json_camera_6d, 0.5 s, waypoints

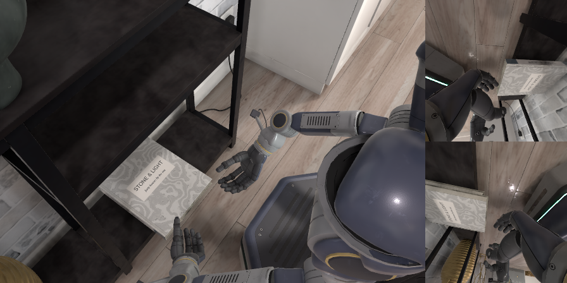R 27 100 1042, -88 43 -19, 13 62 77, 55, tips 15 12 124, 21 82 126, 4 82 125, -12 83 122, -27 85 109. L -88 232 956, -13 -76 63, -13 -62 -77, 55, tips 15 -12 124, 21 -82 126, 4 -82 125, -12 -82 122, -27 -85 109. Camera 1189, 0 -54 -84
{"right": {"position": [0.027, 0.100, 1.042], "rotation": [-0.449, -0.659, 0.604, 0.132, 0.619, 0.774], "gripper": 0.055, "thumb": [0.015, 0.012, 0.124], "index": [0.021, 0.082, 0.126], "middle": [0.004, 0.082, 0.125], "ring": [-0.012, 0.083, 0.122], "little": [-0.027, 0.085, 0.109]}, "left": {"position": [-0.088, 0.232, 0.956], "rotation": [-0.982, 0.189, 0.019, -0.134, -0.619, -0.774], "gripper": 0.055, "thumb": [0.015, -0.012, 0.124], "index": [0.021, -0.082, 0.126], "middle": [0.004, -0.082, 0.125], "ring": [-0.012, -0.082, 0.122], "little": [-0.027, -0.085, 0.109]}}

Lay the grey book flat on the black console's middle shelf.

{"right": {"position": [0.016, 0.148, 1.132], "rotation": [-0.423, -0.689, 0.589, 0.106, 0.608, 0.787], "gripper": 0.055, "thumb": [0.015, 0.011, 0.124], "index": [0.021, 0.082, 0.126], "middle": [0.004, 0.082, 0.125], "ring": [-0.012, 0.082, 0.122], "little": [-0.028, 0.085, 0.109]}, "left": {"position": [-0.099, 0.281, 1.045], "rotation": [-0.975, 0.219, -0.030, -0.111, -0.605, -0.789], "gripper": 0.055, "thumb": [0.015, -0.012, 0.124], "index": [0.021, -0.082, 0.126], "middle": [0.004, -0.082, 0.125], "ring": [-0.012, -0.083, 0.122], "little": [-0.028, -0.085, 0.109]}}
